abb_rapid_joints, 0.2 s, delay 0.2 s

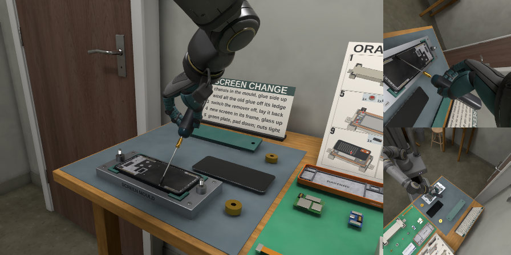R joints 38 43 56 91 10 51 -120, 521 141 119, 38 16 -91, -38 92 0, 21, tips 12 22 104, 19 55 105, 6 55 106. Torso joints 514. Base. Camera 254 -271 286, 52 78 -34, 83 -55 2
MoveAbsJ [38.4,42.8,56.5,91.3,9.6,51.4,-119.8], vmax, fine, tool0;
g_MoveTo 20.9;
Set_thumb [11.6,21.7,104.1];
Set_index [18.7,55.0,105.1];
Set_middle [5.9,55.4,105.5];
Set_torso [514.2];
Set_base [0.0,0.0,0.0];

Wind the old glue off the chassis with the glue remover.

MoveAbsJ [38.6,43.1,56.4,90.7,9.5,52.0,-120.1], vmax, fine, tool0;
g_MoveTo 5.9;
Set_thumb [13.8,38.5,99.2];
Set_index [17.9,46.8,103.0];
Set_middle [5.4,47.3,102.4];
Set_base [0.1,-0.1,0.0];
